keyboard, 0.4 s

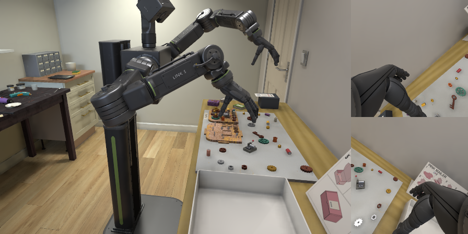R 191 258 712, 1 99 12, 97 2 -23, 81, tips 13 -10 103, 18 89 104, 3 90 105, -11 90 102, -24 88 86. L 396 150 1096, 0 100 0, -99 0 16, 81, tips 13 10 103, 18 -89 104, 3 -90 105, -11 -90 102, -24 -88 86. Base. Camera 1314, 0 35 94, 100 0 0

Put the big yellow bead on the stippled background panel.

R> d17 f15 w30 i4
